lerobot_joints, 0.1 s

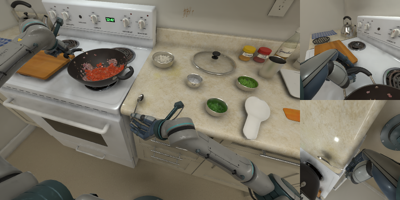R joints 46 28 119 131 -112 -78 -151, 402 160 3, 27 96 -2, 14 -5 -99, 0, tips 15 40 122, 21 52 120, 4 58 123, -13 73 120, -27 76 107. L joints 131 78 59 82 -96 -74 116, 621 576 103, 56 -15 -81, -24 -97 0, 19, tips 14 -31 121, 24 -65 123, 5 -65 123, -8 -28 65, -17 -31 57. Torso joints 706. Camera 126 21 444, 64 17 -75, 26 -96 0
{"right_j1.pos": 46.2, "right_j2.pos": 27.9, "right_j3.pos": 119.0, "right_j4.pos": 130.6, "right_j5.pos": -111.7, "right_j6.pos": -78.2, "right_j7.pos": -150.8, "right_grip.pos": 0, "right_thumb_x.pos": 14.8, "right_thumb_y.pos": 40.0, "right_thumb_z.pos": 122.2, "right_index_x.pos": 21.3, "right_index_y.pos": 51.9, "right_index_z.pos": 119.7, "right_middle_x.pos": 3.7, "right_middle_y.pos": 58.4, "right_middle_z.pos": 122.9, "right_ring_x.pos": -13.3, "right_ring_y.pos": 73.2, "right_ring_z.pos": 119.6, "right_little_x.pos": -27.2, "right_little_y.pos": 75.7, "right_little_z.pos": 107.5, "left_j1.pos": 131.4, "left_j2.pos": 78.1, "left_j3.pos": 58.6, "left_j4.pos": 81.6, "left_j5.pos": -96.0, "left_j6.pos": -74.0, "left_j7.pos": 115.9, "left_grip.pos": 21, "left_thumb_x.pos": 14.2, "left_thumb_y.pos": -30.6, "left_thumb_z.pos": 121.4, "left_index_x.pos": 23.9, "left_index_y.pos": -65.0, "left_index_z.pos": 122.9, "left_middle_x.pos": 5.5, "left_middle_y.pos": -64.8, "left_middle_z.pos": 123.3, "left_ring_x.pos": -7.7, "left_ring_y.pos": -28.5, "left_ring_z.pos": 64.6, "left_little_x.pos": -16.9, "left_little_y.pos": -31.0, "left_little_z.pos": 56.5, "t1.pos": 705.9}

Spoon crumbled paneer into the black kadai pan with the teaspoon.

{"right_j1.pos": 46.1, "right_j2.pos": 28.0, "right_j3.pos": 119.0, "right_j4.pos": 130.6, "right_j5.pos": -111.7, "right_j6.pos": -78.2, "right_j7.pos": -150.8, "right_grip.pos": 0, "right_thumb_x.pos": 16.1, "right_thumb_y.pos": 47.0, "right_thumb_z.pos": 119.9, "right_index_x.pos": 20.7, "right_index_y.pos": 45.7, "right_index_z.pos": 117.0, "right_middle_x.pos": 3.7, "right_middle_y.pos": 58.0, "right_middle_z.pos": 122.7, "right_ring_x.pos": -13.3, "right_ring_y.pos": 73.3, "right_ring_z.pos": 119.6, "right_little_x.pos": -27.2, "right_little_y.pos": 75.9, "right_little_z.pos": 107.8, "left_j1.pos": 131.4, "left_j2.pos": 78.2, "left_j3.pos": 58.6, "left_j4.pos": 81.8, "left_j5.pos": -96.2, "left_j6.pos": -74.1, "left_j7.pos": 115.9, "left_grip.pos": 5, "left_thumb_x.pos": 15.1, "left_thumb_y.pos": -55.8, "left_thumb_z.pos": 111.3, "left_index_x.pos": 21.1, "left_index_y.pos": -45.9, "left_index_z.pos": 117.1, "left_middle_x.pos": 5.5, "left_middle_y.pos": -49.9, "left_middle_z.pos": 116.4, "left_ring_x.pos": -8.0, "left_ring_y.pos": -28.7, "left_ring_z.pos": 63.7, "left_little_x.pos": -15.8, "left_little_y.pos": -30.8, "left_little_z.pos": 57.4, "t1.pos": 705.9}
